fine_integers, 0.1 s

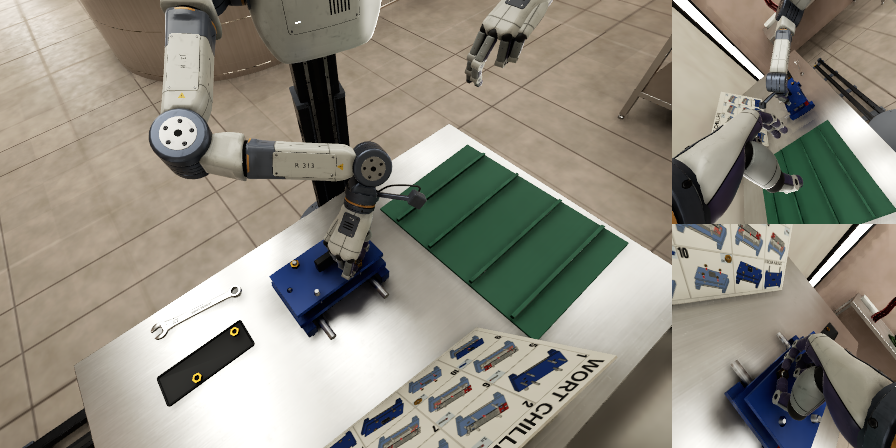R 550 -91 86, 1 1 -100, 66 -75 0, 4, tips 18 32 106, 20 59 108, 7 44 67, -10 40 60, -21 40 54. L 387 243 347, 0 0 -100, -37 93 0, 70, tips 15 -5 125, 24 -89 125, 6 -89 125, -10 -40 66, -22 -40 59. Base. Camera 898 -171 745, -57 9 -82, 29 95 -10
55014,-9110,8577,-29320,-11035,-186,437,1759,3231,10630,1993,5947,10846,657,4388,6733,-1003,4017,6016,-2113,3958,5439,38670,24275,34739,-5902,30834,3,6982,1473,-452,12475,2361,-8947,12543,628,-8922,12539,-970,-4039,6577,-2176,-3954,5921,0,0,0

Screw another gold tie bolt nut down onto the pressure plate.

55160,-9026,8467,-31226,-3356,-10,0,1843,3778,10336,1937,5195,10448,657,4388,6433,-1004,4117,5724,-2109,4011,5239,38788,24294,34732,-5905,30842,-11,7026,1455,-457,12477,2364,-8997,12538,623,-8981,12538,-971,-4039,6582,-2162,-3955,5931,5,-11,2
